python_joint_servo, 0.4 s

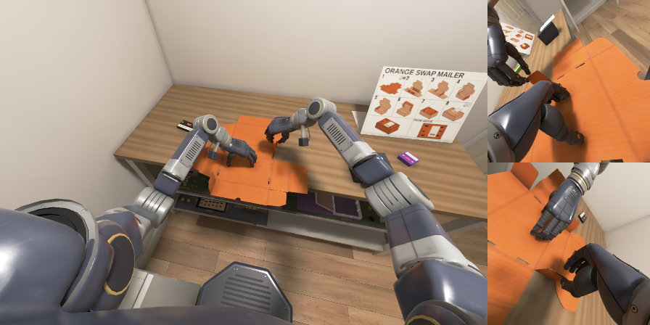R joints 13 67 -62 48 81 -63 -67, 643 -15 82, 24 0 -97, 9 100 2, 17, tips 15 32 123, 21 63 125, 4 65 125, -13 67 122, -27 69 109. L joints 27 42 -42 69 61 -83 -64, 537 117 16, 1 -1 -100, -21 98 -1, 84, tips 15 4 124, 21 -96 125, 4 -95 124, -12 -97 121, -27 -96 107. Torso joints 562. Base. Head 12 53. Camera 104 15 616, 59 12 -80, 20 -98 0
right.servo_j([0.219, 1.164, -1.082, 0.840, 1.420, -1.091, -1.164])
right.gripper.move(0.017)
right.move_thumb(0.015, 0.032, 0.123)
right.move_index(0.021, 0.063, 0.125)
right.move_middle(0.004, 0.065, 0.125)
right.move_ring(-0.013, 0.067, 0.122)
right.move_little(-0.027, 0.069, 0.109)
left.servo_j([0.467, 0.729, -0.739, 1.198, 1.058, -1.457, -1.111])
left.gripper.move(0.084)
left.move_thumb(0.015, 0.004, 0.124)
left.move_index(0.021, -0.096, 0.125)
left.move_middle(0.004, -0.095, 0.124)
left.move_ring(-0.012, -0.097, 0.121)
left.move_little(-0.027, -0.096, 0.107)
torso.move(0.562)
base.move(0.000, 0.000, 0.000)
head.move(0.202, 0.921)

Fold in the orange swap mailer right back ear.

right.servo_j([0.194, 1.124, -1.069, 0.777, 1.423, -1.055, -1.269])
right.gripper.move(0.024)
right.move_thumb(0.015, 0.028, 0.124)
right.move_index(0.021, 0.067, 0.125)
right.move_middle(0.004, 0.067, 0.125)
left.servo_j([0.462, 0.722, -0.746, 1.179, 1.045, -1.448, -1.113])
left.gripper.move(0.085)
left.move_thumb(0.015, 0.002, 0.124)
left.move_middle(0.003, -0.098, 0.126)
left.move_little(-0.027, -0.097, 0.106)
torso.move(0.561)
